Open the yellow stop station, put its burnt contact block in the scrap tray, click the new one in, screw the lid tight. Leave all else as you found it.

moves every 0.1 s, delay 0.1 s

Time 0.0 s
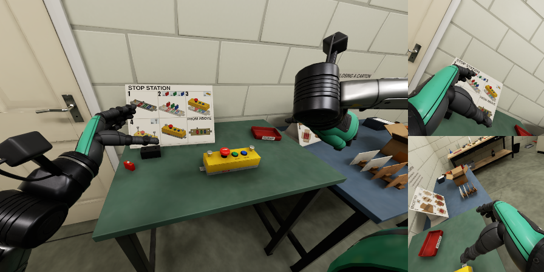C532 R573538330520558579595509469096t515488623i521606624m504606625r487607622l472604602e611501262 L461539324566516574565538434096t515512623i521394624m504394625r487393622l472396602e427606220

hold
B502496501
B508484502
B515470503
B520460505
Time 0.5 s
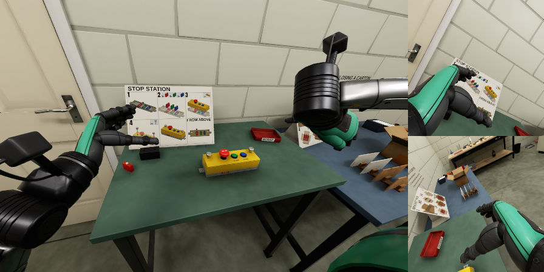C531 R573537330520558579595509469096t515488623i521606624m504606625r487607622l472604602e612501263 L461539325566515574565538434096t515512623i521394624m504394625r487393622l472396602e427606220

B522455506
B521456505
B518464504
B512477503
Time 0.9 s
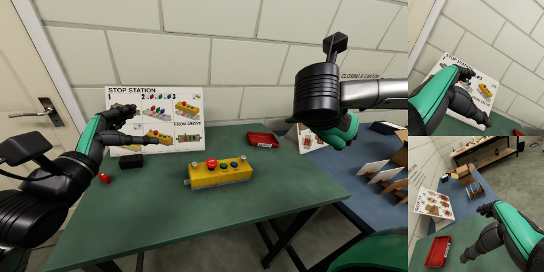C532 R573539329520559579595510469096t515488623i521606624m504606625r487607622l472604602e609501259 L461539324566517574565538434096t515512623i521394624m504394625r487393622l472396602e424606217

hold
hold
hold
hold
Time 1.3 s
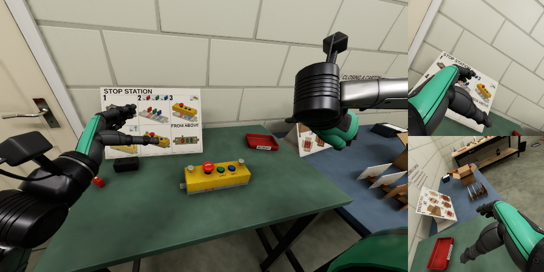C532 R573538330520558579595509469096t515488623i521606624m504606625r487607622l472604602e612501262 L461539324566516574565538434096t515512623i521394624m504394625r487393622l472396602e427606220

hold
hold
hold
hold
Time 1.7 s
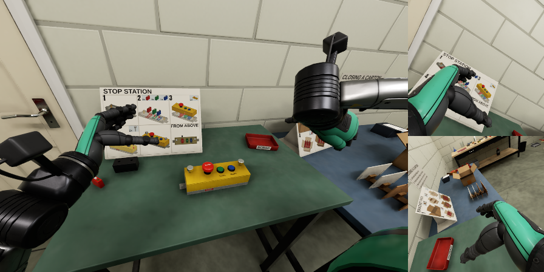C532 R573538330520558579595509469096t515488623i521606624m504606625r487607622l472604602e611501262 L461539324566516574565538434096t515512623i521394624m504394625r487393622l472396602e426606219

hold
Li499500500m500510500r500504501
Li497500500m500534493r500524499l501512505
Li495500500m501555471r501558481l504543504
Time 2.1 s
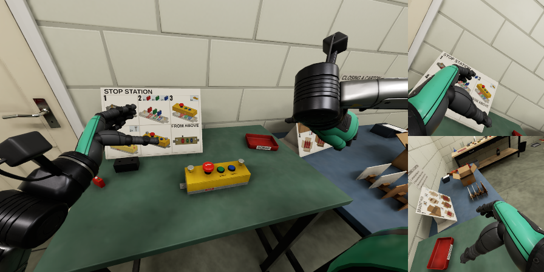C532 R573538330520558579595509469096t515488623i521606624m504606625r487607622l472604602e611501262 L461539324566516574565538434096t515512623i521394624m504399625r487395622l472396602e427606220

Li495500500m502550457r502560455l507563481
Lm502529461r503540449l506552456
Lm501509478l503524456
Ll501503476
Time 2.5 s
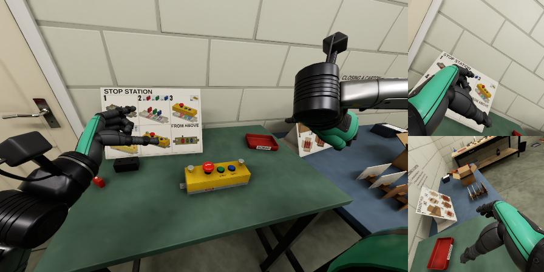C532 R573538330520558579595509469096t515488623i521606624m504606625r487607622l472604602e611501262 L461539324566516574565538434072t515512623i515395624m506456582r490460576l479462576e427606220

Lm500500494l500499492
Lr500500498l500499497
Rm500497500 Lr500500498l500499497
Ri498500500m500480498r500487501l500497502 Lr500500498
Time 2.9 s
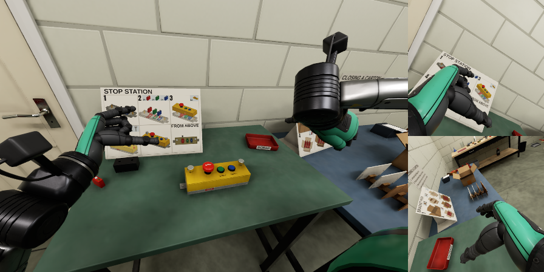C532 R573538330520558579595509469096t515488623i521606624m504606625r487607622l472604602e611501262 L461539324566516574565538434072t515512623i515395624m506456575r490460569l478461561e427606220

Ri496500500m501453483r500460494l502476507 Lr500500498
Ri495500500m502443459r502439468l506444494
Rm502459454r503448451l507438465 Lr500499499
Ri498500500m501483466r502474452l505460454
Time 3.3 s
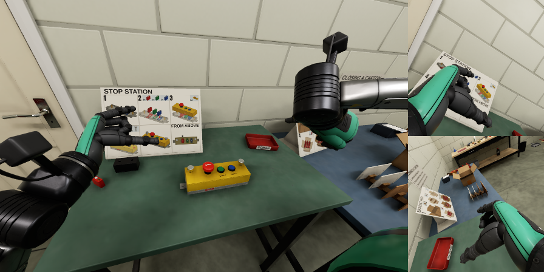C532 R573538330520558579595509469075t515488623i517605624m505551598r488554605l475563606e611501262 L461539324566516574565538434072t515512623i515395624m506456574r490460566l479461560e427606220

Rr501494473l502489463
Rm500500495l500500487
Rl501500497
Rr500500499l501500498
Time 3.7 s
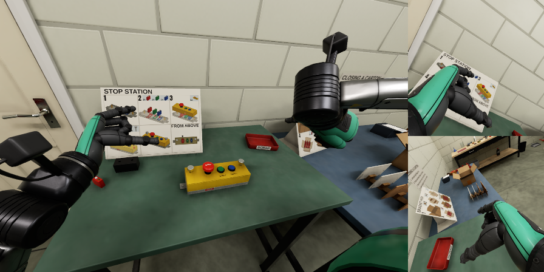C532 R573538330520558579595509469072t515488623i516605624m506544574r490540567l479538562e611501262 L461539324566516574565538434072t515512623i515395624m506456574r490460566l479461560e427606220

R500502500500500501500l500501497
R499505499499500503500
R497510499497501507500e501502499
R495515498496501510500e501501497
R493520496495502514500e503503497
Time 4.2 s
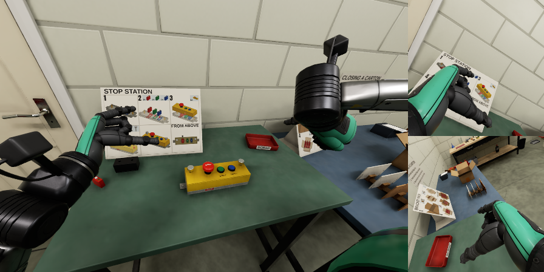C532 R572541329517561577594514468072t515488623i516605624m506544574r490540566l478539560e612501262 L461539324566516574565538434072t515512623i515395624m506456574r490460566l479461560e427606220

R490525494493503518500e505506497
R487528493492504521500e505507497
R482530490491505525500e506509497
R477530487490508528500e507510497
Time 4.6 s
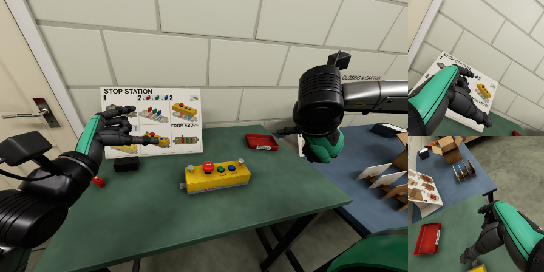C532 R567551327504570571586533462072t515488623i516605624m506544574r490540566l478539560e613503261 L461539324566516574565538434072t515512623i515395624m506456574r490460566l479461560e427606220

R471529484489510532500e506511496
R464527482487513535500e507513497
R457520480485516537500e507514498
R452513480483519539500e507515498
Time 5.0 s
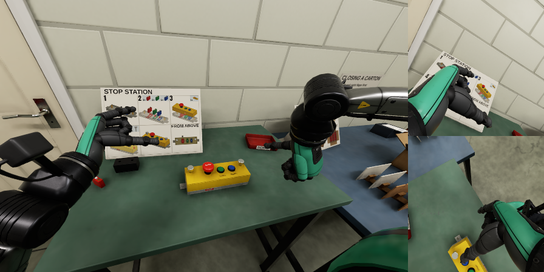C532 R554565320480577560557559443072t515488623i516605624m506544574r490540566l478539560e616508260 L461539324566516574565538434072t515512623i515395624m506456574r490460566l479461560e427606220

R448503481480522541500e506516499
R446492484477525542500
R446481489474528543500
R448471495471531542500
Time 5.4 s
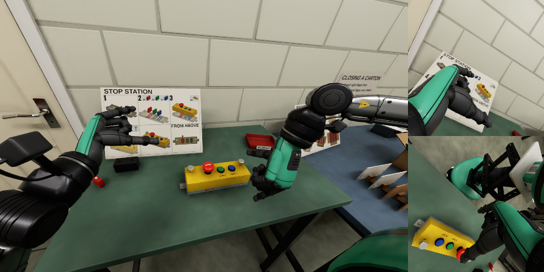C532 R531566311453573550497555417072t515488623i516605624m506544574r490540566l478539560e618515260 L461539324566516574565538434072t515512623i515395624m506456574r490460566l479461560e427606220

R454462504467533541500e504516501
R462457513463533540500e504519503
R471455522459533539500e503519504
R481457532455533537500e502518505
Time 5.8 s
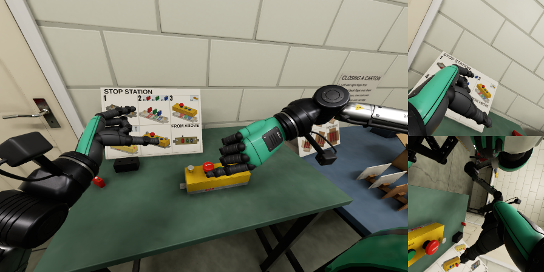C532 R511551312436563544439493421072t515488623i516605624m506544574r490540566l478539560e620522261 L461539324566516574565538434072t515512623i515395624m506456574r490460566l479461560e427606220

R490462541454532534500e501516506
R498468550458532531500
R507474557470533525500
R516482560482534516500
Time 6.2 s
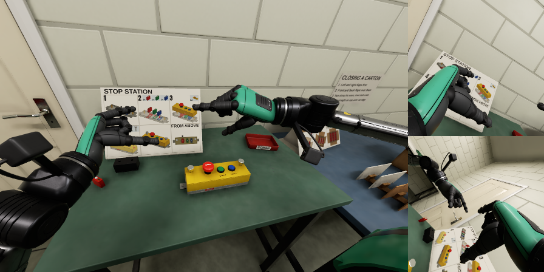C532 R505534328426556538435426483072t515488623i516606624m506544574r490540566l478539560e621528263 L461539324565516574565538434072t515512623i515395624m506456574r490460566l479461560e427606220

R522491556487533508500
R526501548487531502500e498505507
R527511540485528497500e499506507
R527520529482524493500e498504507
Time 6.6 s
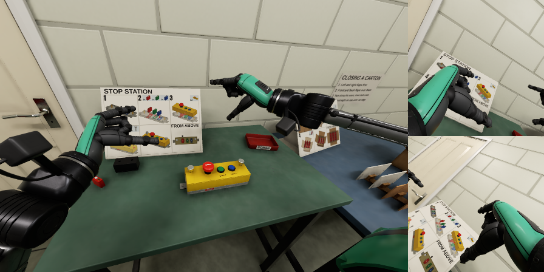C532 R514530352440557557451418531072t515488623i516605624m506544574r490540566l478539560e620530266 L461539324565516574565538434072t515512623i515395624m506456574r490460566l479461560e427606220

R526525519481520492500e498503506
R524529509480516490500
R521529500479512489500
R518530492479508489500
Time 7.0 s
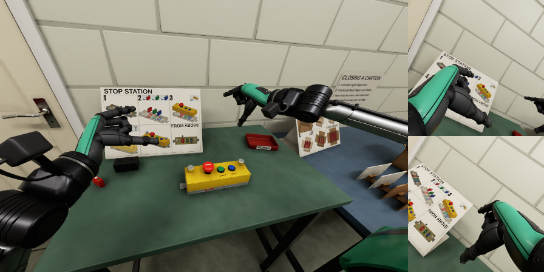C532 R526542361465578552457438565072t515488623i516605624m506544574r490540566l478539560e619532268 L461539324565516574565538434072t515512623i515395624m506456574r490460566l479461560e427606220

R514530487480504488500
R511528485481501488500
R509525483482499488500
R508521482484497489500
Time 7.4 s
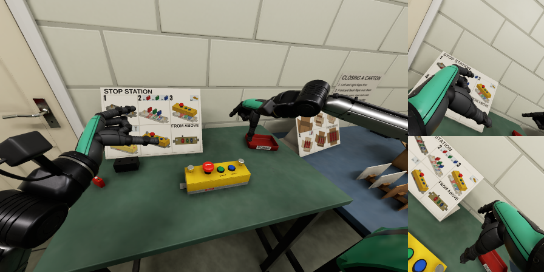C532 R533555356483595528455468583072t515488623i516605624m506544574r490540566l478539560e619532271 L461539324566516574565538434072t515512623i515395624m506456574r490460566l479461560e427606220

R507517483487496491500
R505513485489496493500
R504510487491497494500
R503507490493498496500
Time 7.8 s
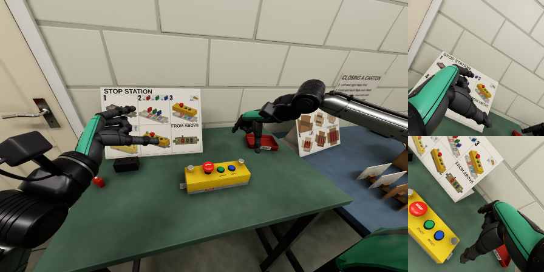C532 R536564348496600507448491585072t515488623i516605624m506544574r490540566l478539560e618534273 L461539324566516574565538434072t515512623i515395624m506456574r490460566l479461560e427606220

R502504494495498498500
R501501497
R500500499499500499500
hold
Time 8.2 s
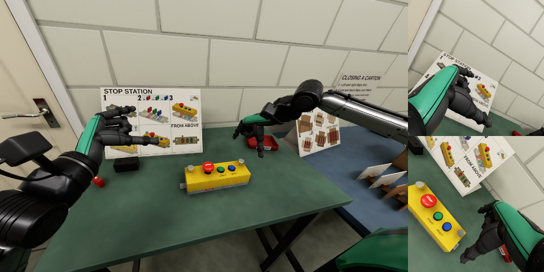C532 R537566344499600500445500584072t515488623i516605624m506544574r490540566l478539560e618534273 L461539324566516574565538434072t515512623i515395624m506456574r490460566l479461560e427606220

hold
hold
Rt500503501i500497501 L503502501500504505500t500498501i500502501
Rt500508501i499492501 L507505503500509511500i500504502
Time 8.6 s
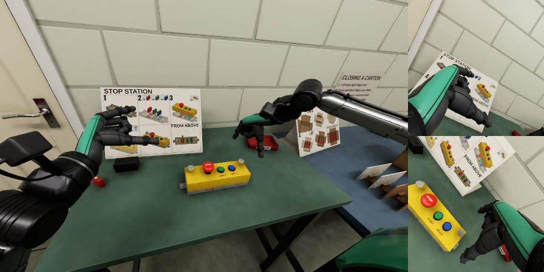C532 R537566344500600500445500584072t515488623i516605624m506544574r490540566l478539560e617534274 L461539324566516574565538434072t515512623i515395624m506456574r490460566l479461560e427606220

Rt500511501i500489501 L508507504500512513500t500496501i500508502
Rt500511500i500488500 L508507504499512514500t500485503i500520503m500500498r500500498l500500498
Rt500512500i500487500 L508507503499512514500t500495501i500502500m500501500r499500500l501500500
Rt500512500i500487500 L509507503499512514500t500486503i500511502m500500499r500500499l500500499
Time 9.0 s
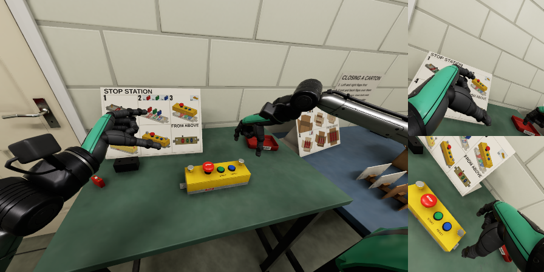C532 R537566344500600500445500584055t515499624i515594625m506544574r490540566l478539560e617534274 L465542326572529563547547425062t515507624i515404626m506456574r490460566l479461559e413599222

Rt500514500i500486500 L509507503500512514500t500504499i500494499m500500501r500500501l500500501
Rt500512500i500487500 L509506504500512514500t500502499i500500499
Rt500511500i500488500 L508507504499512514500i500496498
Rt500509500i500496500 L508507504499513514500t500499499i500500499
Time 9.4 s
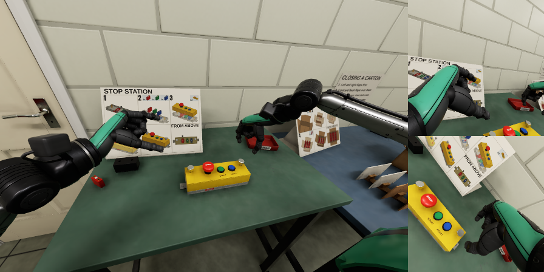C532 R537566344500600500445500584032t515514624i515577625m506544574r490540566l478539560e617534274 L469546327574544550523554419055t515502626i515407626m506456574r490460566l478461559e400589226

Rt500508500i500496500 L509507504500513515500i500503500
Rt500503499i500494499r500500499 L509506504500512515500t500495500i500505500
Rt502520495i503475493m500500498r500501498l501500498 L509506504499512514500
Rt500502500i500499500m500499500r500501500l501500500 L510507503499512514500t500494500i500504500
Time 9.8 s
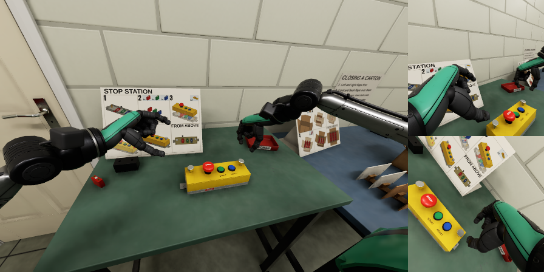C532 R537566344500600500445500584019t515523624i515570625m506544574r490540566l478539560e617534274 L473549328571561536495555417053t515500625i515409626m506456574r490460566l478461560e393578232

Rt501518496i502486496m500500499r500500499l501500499 L510507503500512514500t500497500i500504500
Rt499492502i498513503m500500501r500500501l500500501 L510506504500512514500t500495500i500505500
Rm500500501 L510506504500512514500i500504500
L510506503500512514500t500494500i500505500
